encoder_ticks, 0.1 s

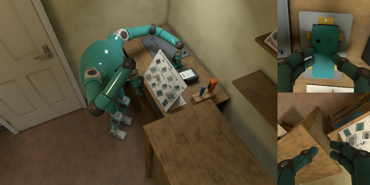R joints 102 79 -41 111 109 -113 -42, 391 -256 1236, 26 2 -97, -23 97 -4, 22, tips 0 -20 145, 12 19 146, -12 19 147. L joints 53 67 -41 89 -104 91 -14, 487 381 863, 0 1 -100, 74 -67 -1, 33, tips 0 24 145, 12 -26 146, -12 -26 147. Torso joints 475. Base. Camera 669 -943 2275, -23 53 -82, 93 35 -3
3212,2952,1578,3309,3292,763,1571,22,0,-20,145,12,19,146,-12,19,147,2653,2805,1587,3059,864,3085,1893,33,0,24,145,12,-26,146,-12,-26,147,475,0,0,2048

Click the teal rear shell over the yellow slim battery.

3213,2950,1577,3308,3291,762,1571,22,0,-20,146,12,19,146,-12,19,147,2650,2802,1585,3055,861,3080,1891,18,0,18,144,12,-24,146,-12,-21,145,475,0,0,2048
